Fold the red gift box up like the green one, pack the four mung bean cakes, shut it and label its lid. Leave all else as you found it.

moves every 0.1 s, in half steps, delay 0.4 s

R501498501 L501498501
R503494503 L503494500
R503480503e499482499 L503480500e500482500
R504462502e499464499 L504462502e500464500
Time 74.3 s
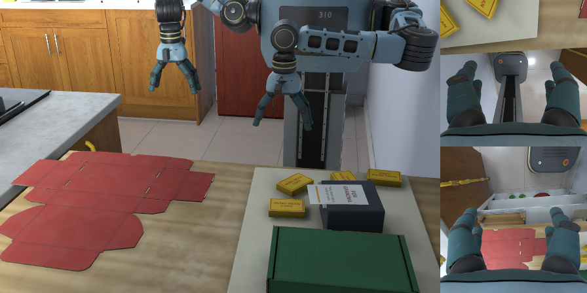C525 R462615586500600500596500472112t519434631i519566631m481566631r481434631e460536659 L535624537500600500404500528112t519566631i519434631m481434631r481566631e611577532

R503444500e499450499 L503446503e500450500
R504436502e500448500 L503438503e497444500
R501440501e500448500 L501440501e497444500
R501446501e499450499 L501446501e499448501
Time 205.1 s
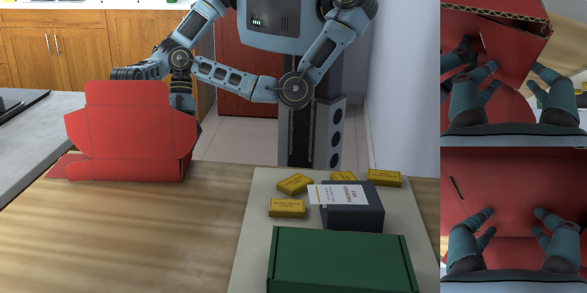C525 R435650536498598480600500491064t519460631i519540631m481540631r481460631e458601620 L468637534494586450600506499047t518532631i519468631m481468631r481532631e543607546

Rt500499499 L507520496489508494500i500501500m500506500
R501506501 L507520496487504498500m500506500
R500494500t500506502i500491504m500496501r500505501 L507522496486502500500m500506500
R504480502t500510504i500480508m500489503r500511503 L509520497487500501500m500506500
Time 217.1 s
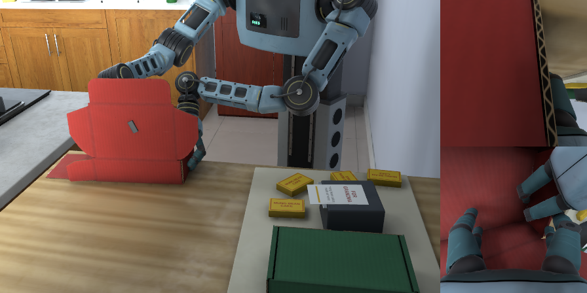C525 R455641528540591489591459492112t518435631i519566631m481565631r481435631e463590604 L471648528494573432600500492013t518515630i519486630m481485630r481516630e548610545

Ri500497500 L504490507i500501500m500505500r500495500
R506496506499502499500i500499500 Lm500505500r500500499
R503498503 Lt500495498i500508496m500507497r500492497
Ri500501500 Lt500486495i500522489m500519490r500479490
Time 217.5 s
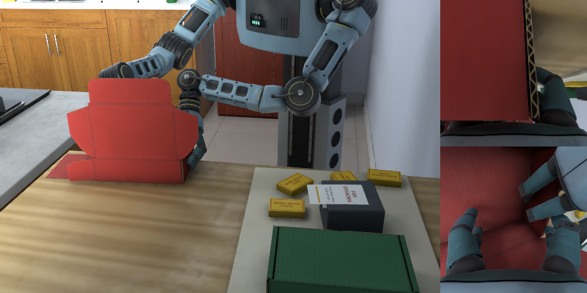C525 R455641529542590486590457490112t518435631i519564632m481565631r481435631e462594608 L472647529493573432599500489012t518516631i519488631m481488631r481514631e549610544

Ri500502500 Lt500479490i500531480m500529480r500467481
Ri500502499 Lt500480489i500531479m500530478r500466478
Ri500502499 Lm500530479
Ri500502499 Lt500481490r500467479
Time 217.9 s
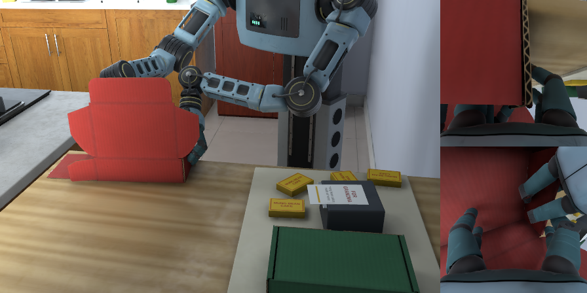C525 R456640530543589484589455488110t518435631i519561632m481565631r481435631e462596610 L472645530491573433599500487010t518516631i519490631m481491632r481514632e549610544

hold
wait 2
L503498503
L504496504
hold
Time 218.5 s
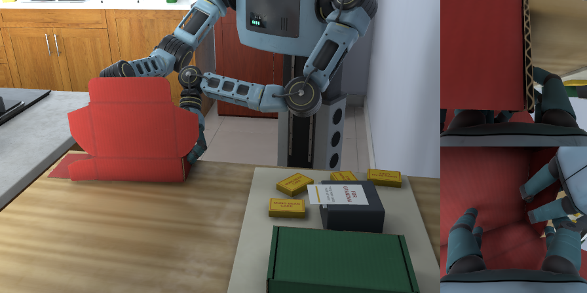C525 R456640530543589484589455488112t518435631i519564631m481565631r481435631e462596610 L472645530491573432599500487003t518512629i519493630m481493630r481512631e549610544

L503498503
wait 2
R506506503i500500501
R507514504500498503500
R507518504500498506500
R504520504501498507500i500497501 L501498501
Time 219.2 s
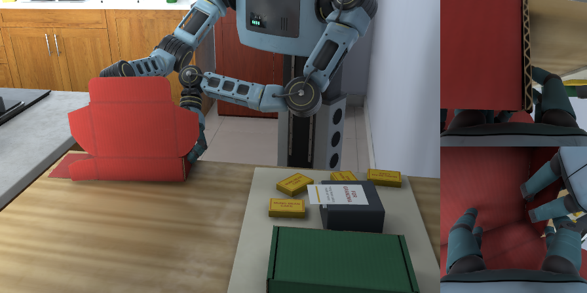C525 R456640530543589484589455489112t518435631i519565631m481565631r481435631e462596610 L472645531491573432599500487003t518512629i519493630m481493630r481512631e549610544

R501522504501500507500i500495502 L500500500
R501522504501500507500i500493503 L500500500
R501522504503500509500i500490504 L499500501
R503522503i500487505m500494502 L499502501
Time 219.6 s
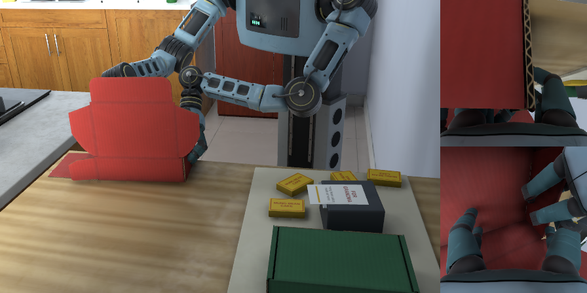C525 R456642530542589484589456489112t518435631i519569630m481566631r481435631e462597610 L472646531492573433599500487003t518512629i519493630m481493630r481512631e549610544

R504520502501498510500i500484506m500492503 L499504501
Ri500482507m500489504 L500506500
Ri500479508m500488505
Ri500478508m500487505 L500506500
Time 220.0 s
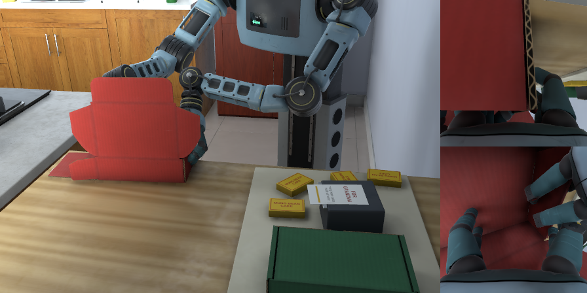C525 R456643531541590484590457489112t518435631i519575627m481571628r481435631e462597610 L472646531491573432599500488003t518512629i519493630m481493630r481512631e549610544

R503518503i500476508m500486505
Ri500474509m500485506
Ri500472509m500484506
Ri500471509m500484506
Ri500470509m500483506
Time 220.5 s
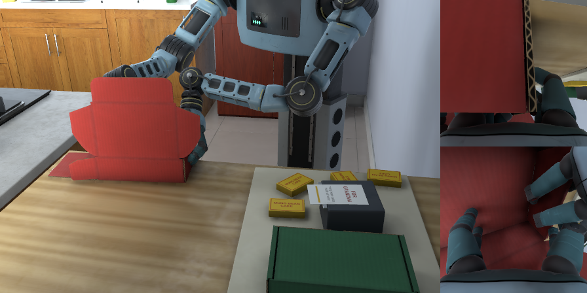C525 R456643530541590483590457489112t518435631i519574627m481571628r481435631e462597610 L472646531491573432599500487003t518512629i519493630m481493630r481512631e549610544

Ri500469509m500483506
Ri500468508m500482506
Ri500467508
Ri500466508m500482506
Ri500465508m500482505 Lt500484492i500528482m500526483r500469481
R498522504505500511500i500464508m500481505 Lt500487495i500523487m500521488r500474486
R497522506507498510500i500463508 Lt500490496i500520489m500518490r500477488
Rm500481505 Lt501492497i500517491m500515492r500480490
R494524506505498511500i500463507 Lt501493497i500515492m500514493r500482491
R494528506505498514500i500462507 L500508500t500494498i500514493m500512494r500483492
